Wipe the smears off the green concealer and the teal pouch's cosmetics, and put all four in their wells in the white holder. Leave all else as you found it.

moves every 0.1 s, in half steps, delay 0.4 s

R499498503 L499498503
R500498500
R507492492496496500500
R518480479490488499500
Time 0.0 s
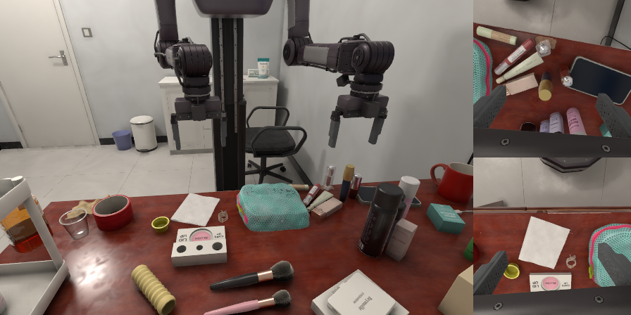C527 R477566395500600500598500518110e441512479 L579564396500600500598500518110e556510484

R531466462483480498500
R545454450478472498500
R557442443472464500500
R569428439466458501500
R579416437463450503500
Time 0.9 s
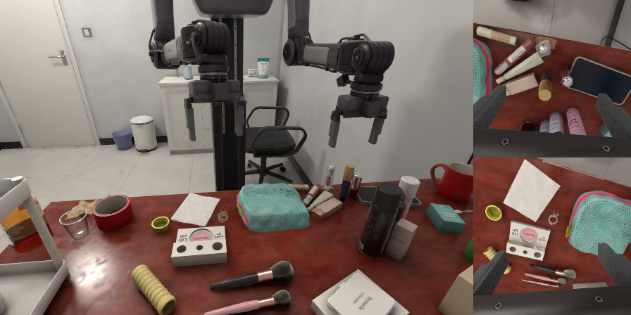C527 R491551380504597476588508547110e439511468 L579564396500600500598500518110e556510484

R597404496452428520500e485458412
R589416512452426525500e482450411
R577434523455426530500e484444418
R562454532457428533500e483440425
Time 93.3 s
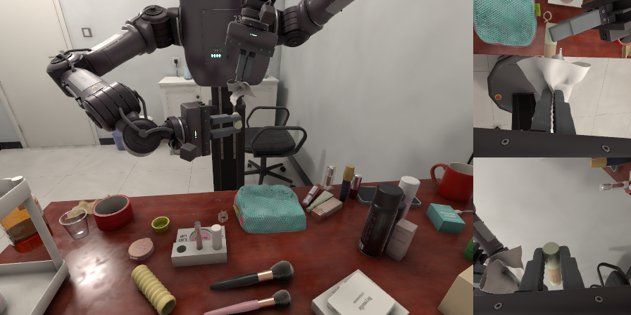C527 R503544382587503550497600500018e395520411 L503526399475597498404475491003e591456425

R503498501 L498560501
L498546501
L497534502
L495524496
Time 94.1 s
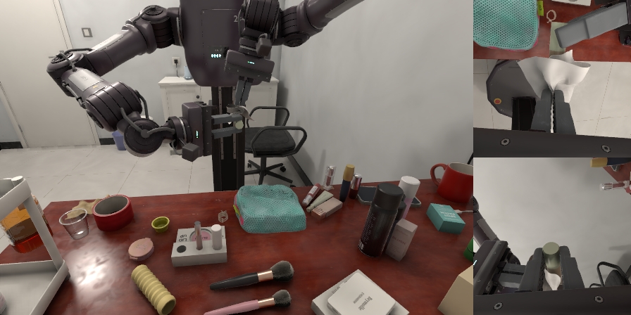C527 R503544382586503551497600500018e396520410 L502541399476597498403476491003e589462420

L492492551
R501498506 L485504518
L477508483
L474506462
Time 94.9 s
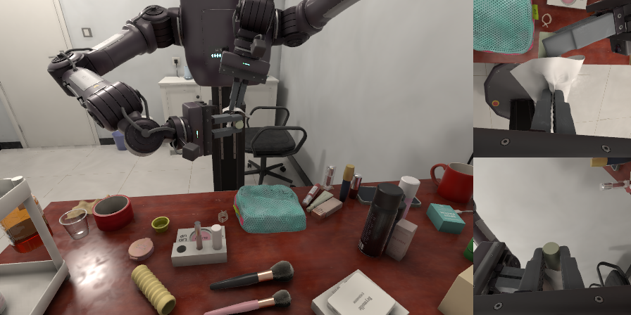C527 R503544382586503551496600499018e396520410 L498541395476597497403476491003e586462418

L495498556
L513500515
L518500462e505498504
L512502436
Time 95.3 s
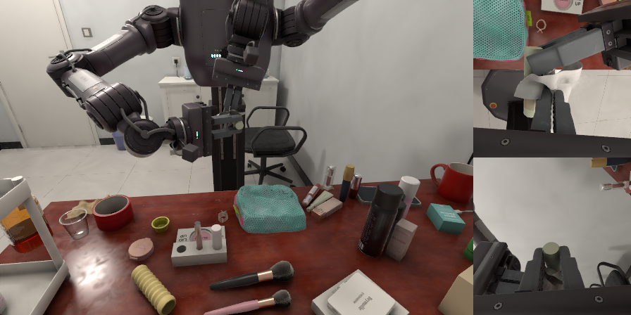C527 R503544382586503551497600500018e396520410 L495544393476597498403476491003e582463415

L495498487
L481496552
R499496507500498500500 L493496557
L513500518
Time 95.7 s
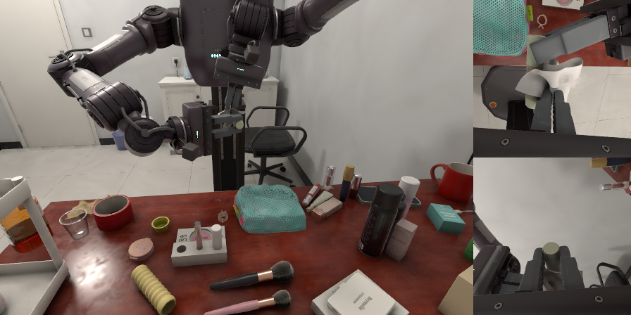C527 R503544382586503550497600499018e396520410 L496544395476597497403476491003e583463416

L520502461
L513502433
L497500486
L482496554e490492499
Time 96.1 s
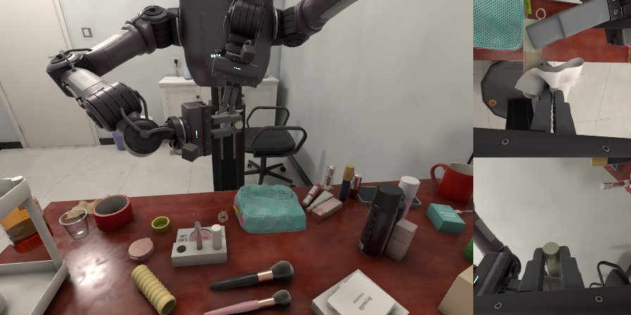C527 R503544382586503551497600500018e396520410 L494543398476597497403476491003e582463415

L493496557
L511500519
L518502462
L513502433
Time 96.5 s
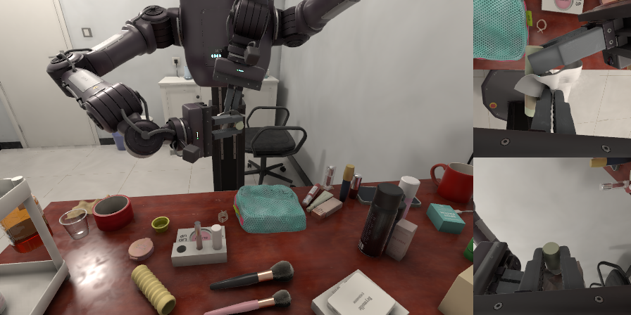C527 R503544381586503551497600500018e396520410 L495544393476597498403476491003e582464415

L496500484
L481498552
L493498557
L513500518
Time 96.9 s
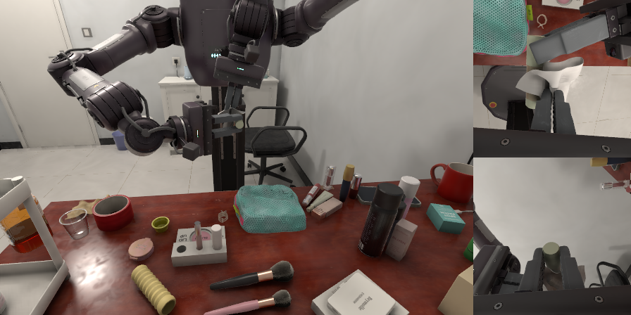C527 R503544382586503551496600500018e396520410 L496543393476597497403475491003e583463416

L518500462e502498503
L515500432
L504482479
L498468542
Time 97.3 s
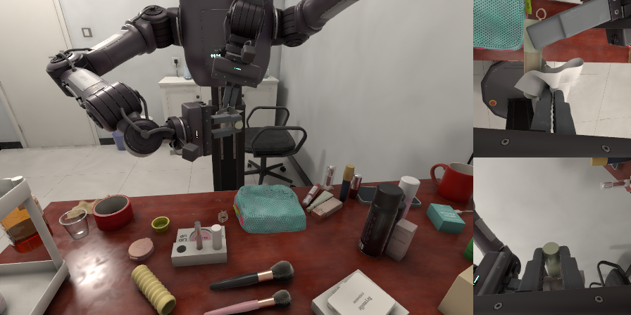C527 R503544382586503551497600500018e396519409 L494544398476597497403476491003e582463415

L517484555
L538510531
L536514475
L520506438
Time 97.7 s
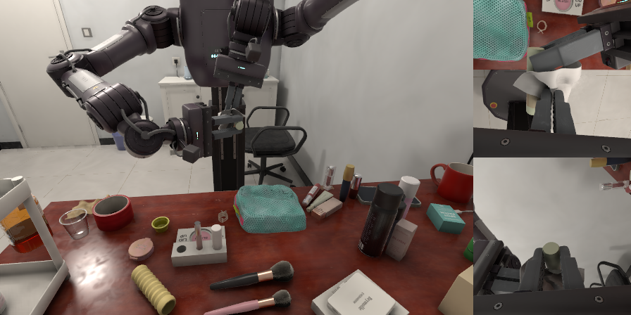C527 R503544381586503551497600500018e396520410 L496541392476597498403476491003e583462416

L506494485
L497486552e507488512
L495494556
L496510518499500503500
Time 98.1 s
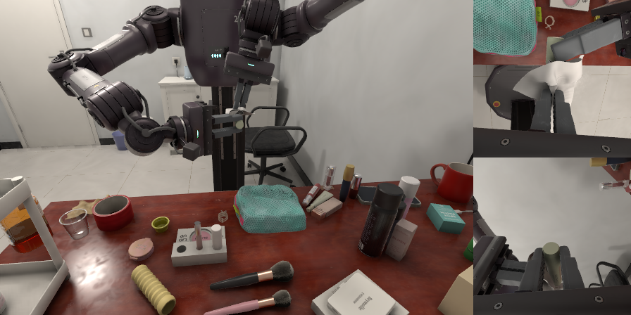C527 R503544382586504551496600499018e396520410 L502541393476597497403475491003e588463419

R503500501501500497500 L502512462500502516500
R503502496502500495500 L509504431499502531500
R503498498502500495500 L513494486495500537500
R503496505502500495500 L509488557494498538500
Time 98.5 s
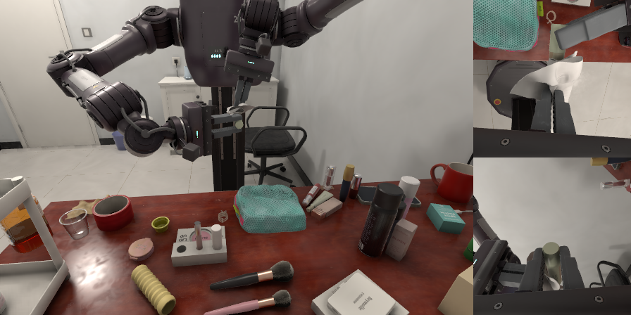C527 R503544383586503551497600500018e396520410 L501541399476597497403476491003e589462420

R501494511501500493500 L499496560494500538500
R499496507499502494500 L492508518496500539500
R499500498499502494500 L497512458498500538500e534546536
R498502497502500495500 L507506430496500539500
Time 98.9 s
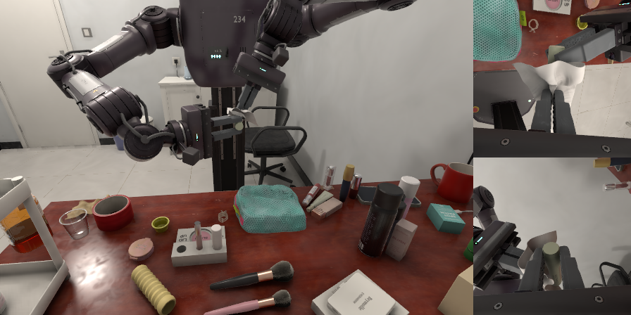C527 R503544381586500552500600501018e397520409 L503541394455589496411455492003e600470425

R500498500503500494500 L511498487496500539500
R500496504502500492500 L512494558495500537500
R500494509501500493500 L499498560494500538500
R499496507500500496500 L488506516495500540500
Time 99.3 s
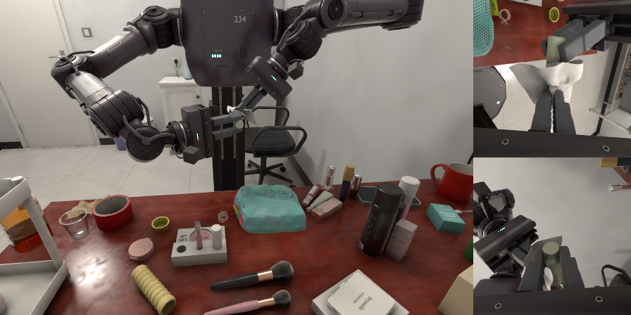C527 R503544382586496551505600500018e397522410 L503542393431572494428431494003e613482438

R497502499500500496500 L493510458496500539500
R497502495501500493500 L504506429498500538500
R501498497501500493500 L509502488497500536500
R502498503502500495500 L510500559495500537500
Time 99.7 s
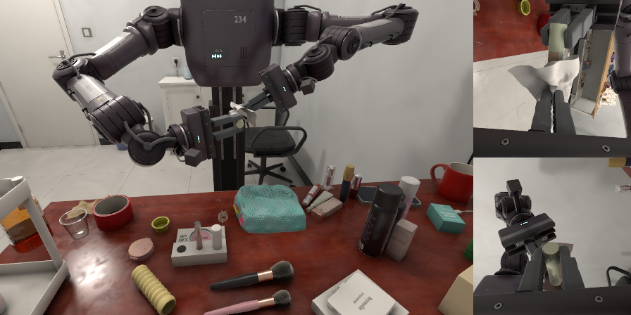C527 R504543383586491551510600501018e397523411 L504542400413549492452413496003e621491454

R500496512502500495500 L498498561495500540500e504524523
R499496510501500493500 L485500518495500537500e491532480
L490504457498500522500e482528451
L502502430
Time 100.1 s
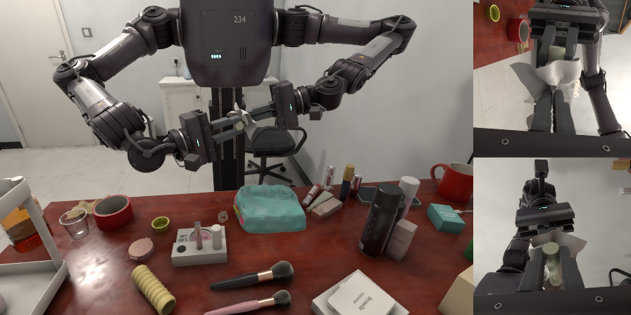C527 R503544381585487551514599502018e398524410 L505544394403522491478402498003e620498454

L507498487
R500498504 L508496560
L507496562
hold
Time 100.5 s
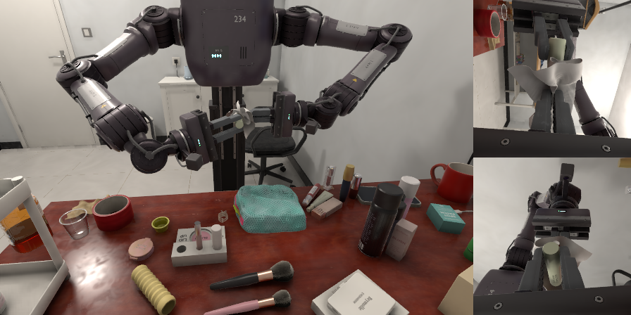C527 R503544382584484551518598502018e399525411 L504544393400500491500400500003e620503453

hold
hold
hold
hold
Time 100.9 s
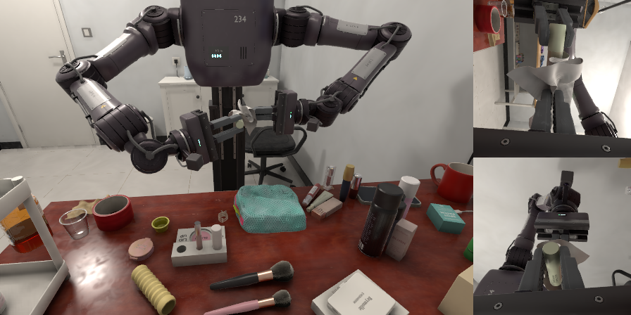C527 R503543383584484551518598502018e398525411 L506544400400500491500400500003e621502457

R499496507 L499498507
L501498506
hold
hold
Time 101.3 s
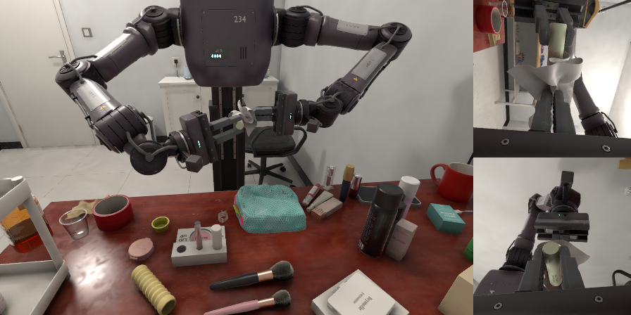C527 R503544382584484551518598502018e399525410 L505544399400500491500400500003e621502457

R499498503
hold
L492498502498500501500
R497500502498502501500 L479500500
L480500477
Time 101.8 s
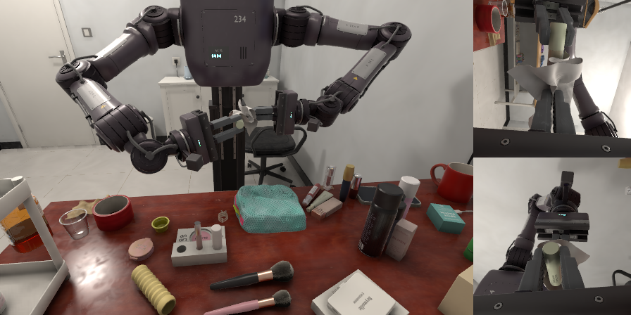C527 R503544382584484551518598502018e399525411 L506544399400501491500400500003e621502458

L494498437
L505498456
L509500529
L504500564
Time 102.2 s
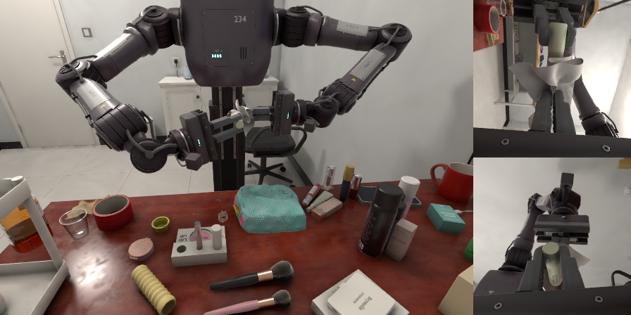C527 R503544382585484551517598501018e398525411 L503544399400500491500400500003e621503456

L490496540
L486498487e492502473
L495500434e483506450
L506500449500500500500
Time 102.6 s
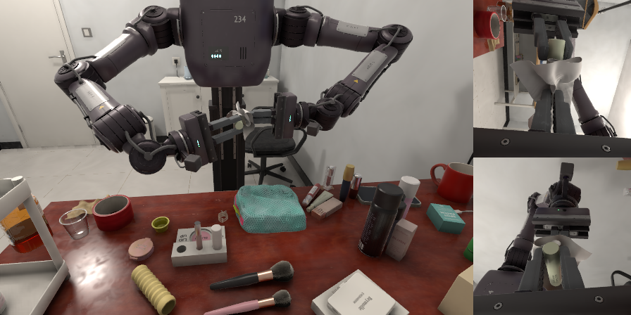C527 R503544382585484551517598501018e398525411 L504544396400500491500400500003e620504454

L511500524
L505502559
L491506537
L486516499
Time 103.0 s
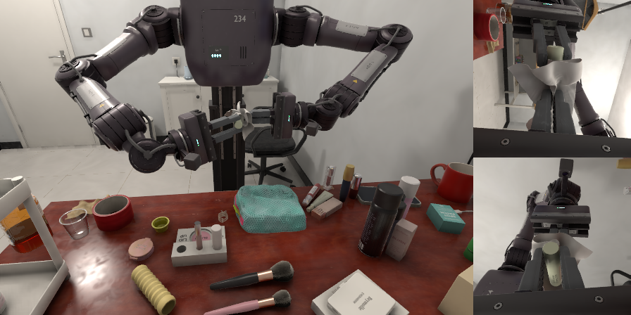C527 R503544382585485551517598501018e398524411 L503544391400500491500400500003e619504452

L490526469
L489522456
L483508452
L480502488
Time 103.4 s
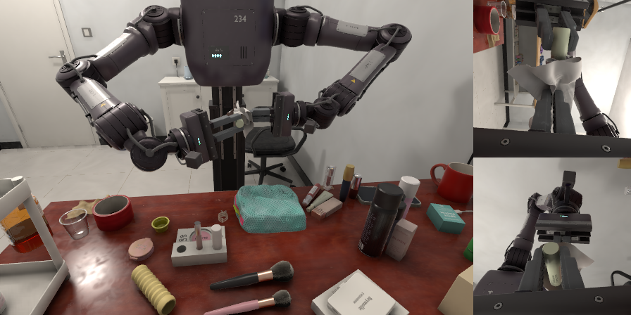C527 R503543383585485551517598501018e398525411 L503545399400500491500400501003e620503455

L483508546
L489506566
L495492537
L501486486e498492488
